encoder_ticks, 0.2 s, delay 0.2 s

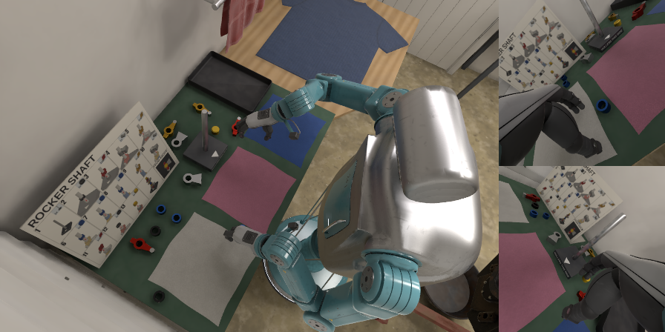R joints 48 39 -41 134 36 -102 50, 442 -165 129, 0 -1 -100, 99 16 0, 68, tips 15 5 124, 21 88 126, 4 89 125. L joints 9 13 -15 142 9 -106 12, 374 173 53, -4 2 -100, -98 21 4, 68, tips 15 -5 124, 21 -88 126, 4 -89 125. Torso joints 305. Base. Camera 413 386 1012, 1 -44 -90, -96 -26 11
2594,2489,1586,3573,2454,884,2615,68,15,5,124,21,88,126,4,89,125,2152,2195,1876,3669,2149,846,2186,68,15,-5,124,21,-88,126,4,-89,125,305,0,0,2048

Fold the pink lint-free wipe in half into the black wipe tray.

2595,2491,1572,3537,2494,967,2507,48,15,13,124,21,79,126,4,79,125,2193,2205,1849,3647,2244,877,2103,49,15,-13,124,21,-79,126,4,-80,125,305,0,0,2048
